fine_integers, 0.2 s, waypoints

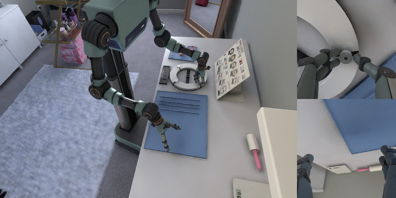R 470 -290 137, 55 0 -83, 0 100 0, 126, tips 0 -75 146, 12 74 147, -12 74 147. L 450 290 45, 0 0 -100, 78 -62 0, 25, tips 0 22 146, 12 -21 147, -12 -20 146. Base. Camera 653 -770 1121, -35 53 -77, 88 46 -8
47022,-29026,13673,-19,25575,-18,12610,0,-7492,14557,1152,7368,14672,-1151,7368,14672,44985,28989,4485,28282,13674,-12,2491,0,2175,14591,1151,-2060,14690,-1152,-1991,14638,0,0,0

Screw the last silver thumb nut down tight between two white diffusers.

47040,-29016,13668,-21,25565,-24,12610,0,-7487,14559,1152,7360,14675,-1151,7360,14675,45018,28954,4484,28296,13653,-19,2085,0,1775,14591,1152,-1760,14690,-1151,-1791,14738,-6,13,-1
